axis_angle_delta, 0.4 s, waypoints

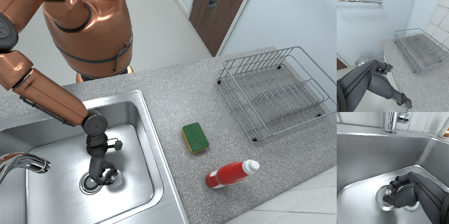R 478 -574 76, 58 3 -81, -15 -98 -13, 15, tips 13 24 105, 20 53 105, 5 51 105, -8 35 51. L 511 56 410, 30 -69 -66, -66 -65 37, 81, tips 13 10 103, 18 -89 104, 3 -89 105, -11 -90 102. Camera 614 -609 738, -9 49 -87, 90 41 14

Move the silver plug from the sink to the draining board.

right position: 0.0 0.1 0.2; rotation: 0.91 -0.41 0.12 0.1; gripper: 0.0; thumb: -0.1 0.5 -0.1; index: 0.0 -0.2 0.0; middle: 0.0 -0.3 -0.1; ring: 0.0 0.0 -0.1
left position: 0.0 0.0 0.0
